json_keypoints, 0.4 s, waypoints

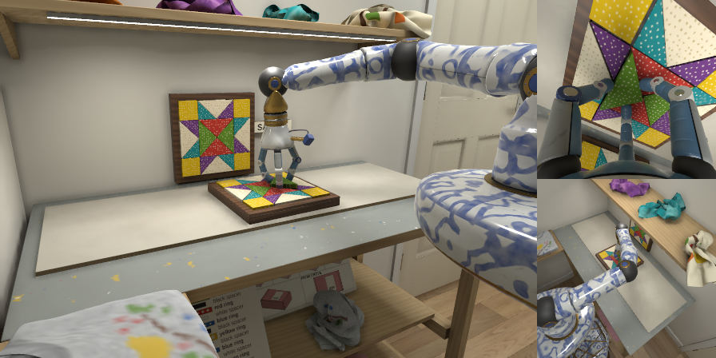R 562 216 57, 1 -10 -100, -1 100 -10, 43, tips 0 -29 146, 25 14 146, -26 15 147. Base. Camera -238 679 339, 84 -45 -29, -47 -88 2
{"arm": {"points": [560.9, 227.7, 176.3, 562.0, 184.9, 59.9, 561.3, 247.3, 53.9], "thumb": [0.0, -29.2, 146.2], "index": [25.3, 14.4, 146.5], "middle": [-25.8, 14.7, 146.6]}, "base": [0.0, 0.0, 0.000]}

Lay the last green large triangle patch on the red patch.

{"arm": {"points": [561.1, 217.4, 175.1, 562.1, 192.7, 55.3, 561.3, 240.6, 55.0], "thumb": [0.0, -27.2, 146.2], "index": [21.4, 12.2, 145.6], "middle": [-21.7, 12.5, 145.4]}, "base": [0.0, 0.1, 0.000]}
